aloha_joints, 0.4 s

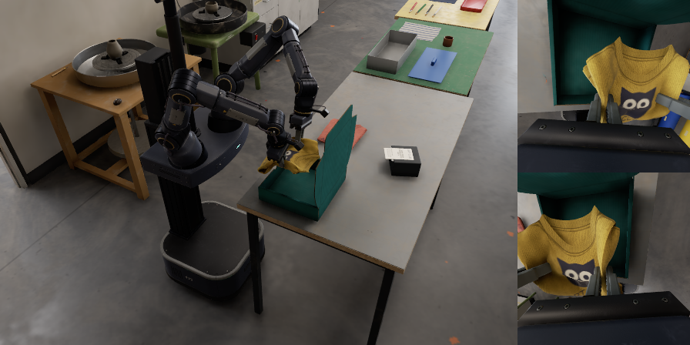R joints -4 31 12 96 -12 55 20, 474 -89 199, 0 27 -96, 2 -96 -27, 8. L joints 10 39 40 95 -33 59 43, 474 47 198, 1 -28 -96, 2 -96 28, 8. Torso joints 533. Base. Camera 1048 -1210 1221, -40 65 -65, 87 49 -4
[0.170, 0.681, 0.693, 1.660, -0.573, 1.023, 0.758, 0.07, -0.075, 0.542, 0.203, 1.674, -0.213, 0.966, 0.350, 0.07, 0.533, 0.000, 0.000, 0.000]

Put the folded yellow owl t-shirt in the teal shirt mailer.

[0.190, 0.710, 0.678, 1.602, -0.584, 1.058, 0.694, 0.07, -0.117, 0.607, 0.189, 1.607, -0.231, 0.970, 0.396, 0.07, 0.533, 0.000, 0.000, 0.000]
